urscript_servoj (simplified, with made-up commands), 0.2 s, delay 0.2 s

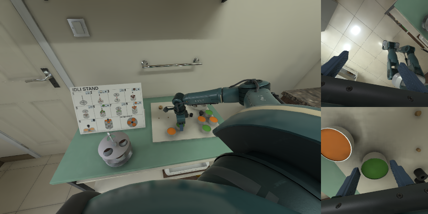R joints 65 67 -93 95 -107 74 -23, 398 -414 42, -10 -14 -99, 82 -58 0, 66. L joints 22 135 0 107 138 -99 12, 277 401 502, 0 0 -100, 0 -100 0, 110. Torso joints 421. Base. Head -34 41. Camera 99 -48 597, 62 -42 -66, -56 -83 0
right: servoj([1.1430, 1.1717, -1.6307, 1.6531, -1.8591, 1.2913, -0.3986])
right: rq_move(101)
left: servoj([0.3824, 2.3492, 0.0000, 1.8684, 2.4068, -1.7362, 0.2125])
left: rq_move(0)
set_torso([0.421])
set_base([0.000, 0.000, 0.0000])
set_head([-0.5999, 0.7209])

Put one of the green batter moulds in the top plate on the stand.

right: servoj([1.1370, 1.1636, -1.6332, 1.6434, -1.8647, 1.2855, -0.3959])
set_head([-0.5984, 0.7207])
